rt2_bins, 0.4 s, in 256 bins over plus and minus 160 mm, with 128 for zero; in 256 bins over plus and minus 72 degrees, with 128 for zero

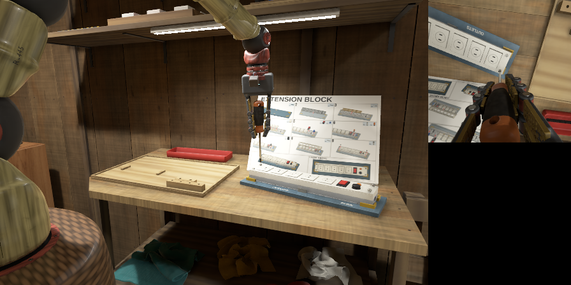R 738 -46 966, 9 0 -100, -45 89 -4, 27. Base. Camera -48 -530 1130, 74 64 -21, 65 -76 -2

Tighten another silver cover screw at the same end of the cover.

0 127 129 128 121 132 216 255 128 128 128
